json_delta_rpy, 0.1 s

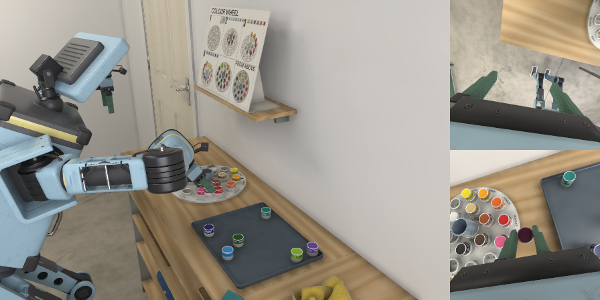R 556 -176 81, 59 -2 -81, -3 -100 0, 31. L 348 347 264, 0 0 -100, 0 -100 0, 110. Base. Camera 100 -1290 717, 39 83 -39, 90 -44 -4

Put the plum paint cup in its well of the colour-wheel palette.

{"right": {"position": {"x": -7.2, "y": 22.3, "z": -1.0}, "grip": 0.00}}
